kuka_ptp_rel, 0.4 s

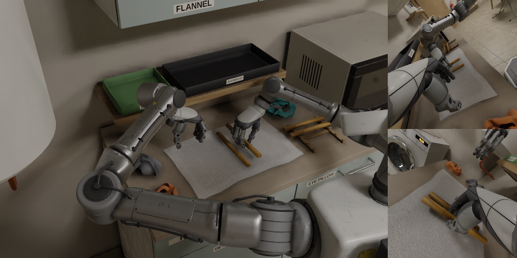R joints 71 20 -47 69 96 -80 -53, 679 69 43, -1 5 -100, -30 95 5, 15, tips 16 36 134, 25 68 135, 7 68 135, -11 67 131. L joints 53 82 -32 115 114 -71 -25, 562 313 183, 0 0 -100, -32 95 0, 60, tips 12 -13 134, 25 -89 135, 6 -89 135, -11 -89 131. Torso joints 662. Base. Camera -419 521 996, 78 -18 -61, -23 -97 -1

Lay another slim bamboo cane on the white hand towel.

R: PTP_REL {A1 -0.89, A2 -0.43, A3 -0.36, A4 -0.24, A5 -0.63, A6 0.65, A7 -0.60}
R: GRIP(0.4)
L: GRIP(59.8)
